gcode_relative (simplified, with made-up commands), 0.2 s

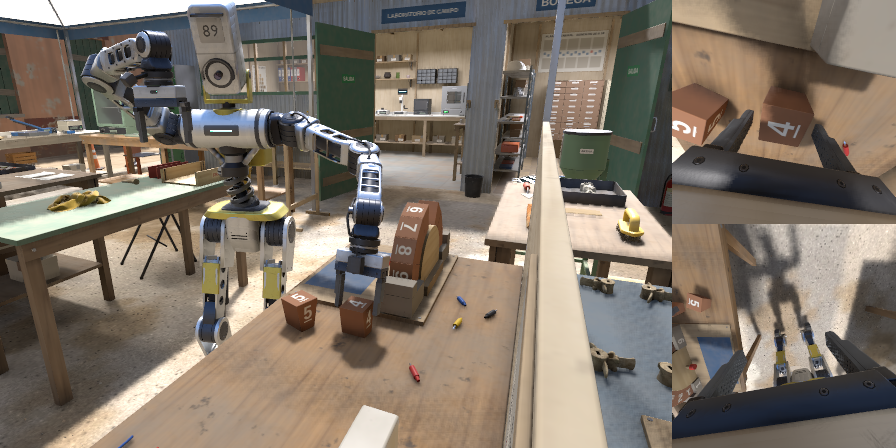R 427 9 409, 0 0 -100, 0 -100 0, 110. L 534 498 56, 24 -7 -97, 29 96 0, 82. Base. Camera 1370 623 507, -94 -19 -30, -20 98 -1

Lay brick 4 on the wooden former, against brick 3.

T2 G91 G1 X-0.4 Y0.1 Z-17.6
